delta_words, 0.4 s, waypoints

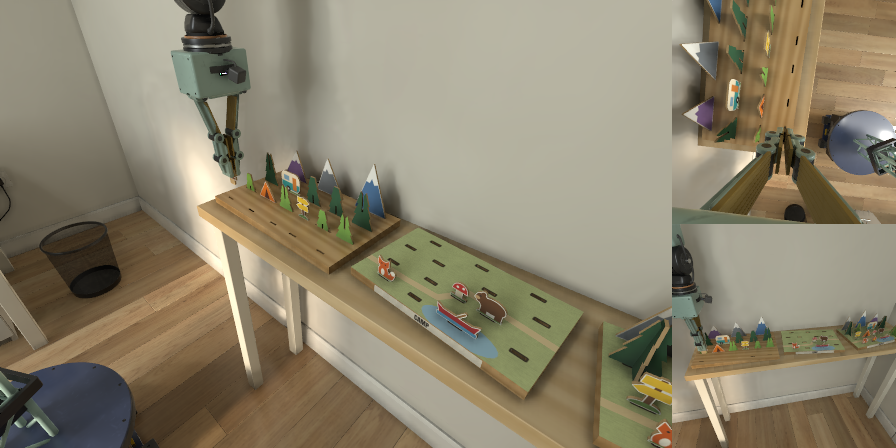R -242 312 731, 1 100 0, -69 1 -73, 3. Camera 1184, 0 54 84, 100 0 0

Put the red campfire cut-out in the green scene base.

R right 113 up 14 near 98 cw 2 close 3
